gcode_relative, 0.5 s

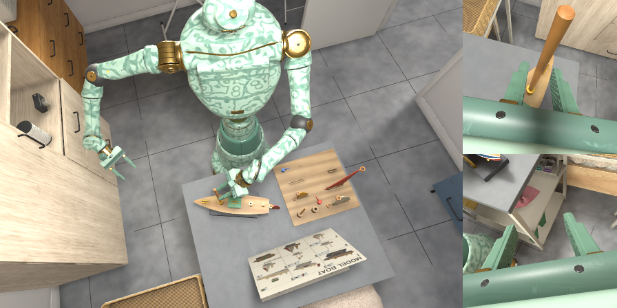R 354 -534 192, 55 56 -62, 71 -70 0, 62. L 511 -100 264, 20 -75 -63, -97 -25 0, 30. Base. Camera 803 7 1414, -37 -4 -93, 7 100 -7

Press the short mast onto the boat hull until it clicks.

T2 G91 G1 X-23.5 Y101.6 Z-12.8 A0.2 B-0.3 C9.2 S29.9
